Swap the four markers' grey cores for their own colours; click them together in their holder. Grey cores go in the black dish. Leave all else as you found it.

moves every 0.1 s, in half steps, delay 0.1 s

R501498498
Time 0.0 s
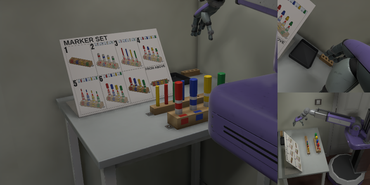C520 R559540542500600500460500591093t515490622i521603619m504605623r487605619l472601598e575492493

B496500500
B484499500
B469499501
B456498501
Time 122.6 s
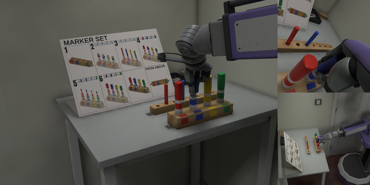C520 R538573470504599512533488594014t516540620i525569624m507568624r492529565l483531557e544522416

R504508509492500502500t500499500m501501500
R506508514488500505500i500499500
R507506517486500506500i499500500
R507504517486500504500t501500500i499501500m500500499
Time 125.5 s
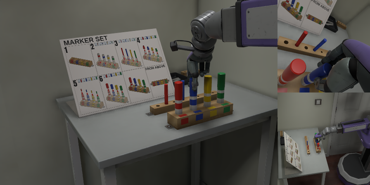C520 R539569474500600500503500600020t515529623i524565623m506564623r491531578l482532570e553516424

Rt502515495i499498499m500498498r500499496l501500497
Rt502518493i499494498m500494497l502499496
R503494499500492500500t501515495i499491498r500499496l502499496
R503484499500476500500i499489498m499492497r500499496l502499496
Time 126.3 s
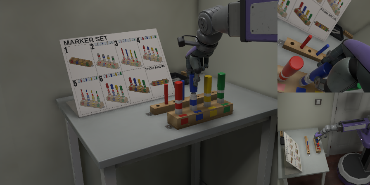C520 R539565474500600500481500598018t515532622i524565623m506564622r492530572l484530562e558513425

R501496498500496500500r500499496l500500498
R501498498i499491498r500499496l500501499
hold
R502494501t501514495i499492498r500500496l500501499
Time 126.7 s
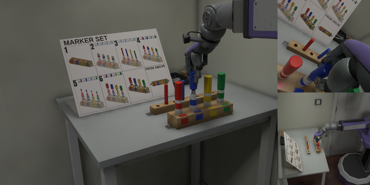C520 R539564474500600500474500596018t515532622i523565623m506564623r492528568l483530559e559511425

R502470501500494500500t500512496m500494498l500501499
R496444498500488500500t500511496i499493499m500495498
R477434488500482500500i499494499r500501498
R450438476500478500500t500510497
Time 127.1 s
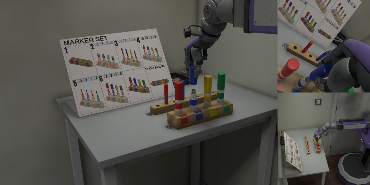C520 R539558474500600500470500595018t515531622i524565623m506564623r492528565l483531557e560507425

R422460463500474500500m500496499
R406484455499474502500
R401500452499476502500t501510497i500495499
R403512453499476502500
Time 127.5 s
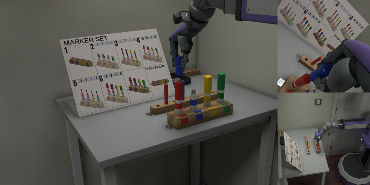C520 R524549468500600500454500589019t514531622i524564623m506564623r492529564l483531557e552500422

R424544464499484502500
R447578476499492502500
R474602489
R494610494
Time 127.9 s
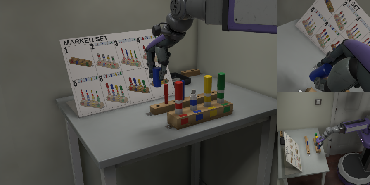C520 R508558460500600500444500583019t514531622i524564623m506564623r492529564l483531557e540507418

R503612499
R503608499
R503594499
R503574499
